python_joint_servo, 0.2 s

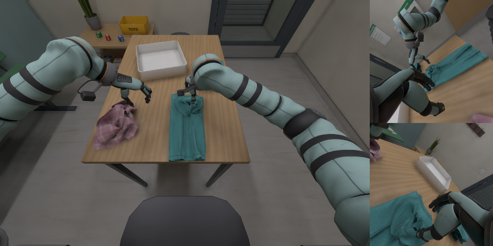R joints 67 31 -48 100 69 -104 85, 551 -23 906, 0 -1 -100, 96 26 0, 52, tips 13 7 105, 18 71 105, 4 72 105. L joints 56 62 -34 113 114 -84 9, 475 159 954, 0 1 -100, -34 94 0, 40, tips 13 -13 104, 18 -66 105, 3 -66 105. Torso joints 210. Base. Head 0 48. Camera 156 1 1318, 54 0 -84, 0 -100 0
right.servo_j([1.175, 0.537, -0.842, 1.754, 1.199, -1.815, 1.480])
right.gripper.move(0.052)
right.move_thumb(0.013, 0.007, 0.105)
right.move_index(0.018, 0.071, 0.105)
right.move_middle(0.004, 0.072, 0.105)
left.servo_j([0.984, 1.088, -0.589, 1.973, 1.989, -1.472, 0.157])
left.gripper.move(0.040)
left.move_thumb(0.013, -0.013, 0.104)
left.move_index(0.018, -0.066, 0.105)
left.move_middle(0.003, -0.066, 0.105)
torso.move(0.210)
base.move(0.000, 0.000, 0.000)
head.move(0.001, 0.836)

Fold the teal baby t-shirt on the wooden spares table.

right.servo_j([1.153, 0.518, -0.861, 1.733, 1.144, -1.783, 1.478])
right.move_thumb(0.013, 0.008, 0.105)
right.move_middle(0.004, 0.071, 0.105)
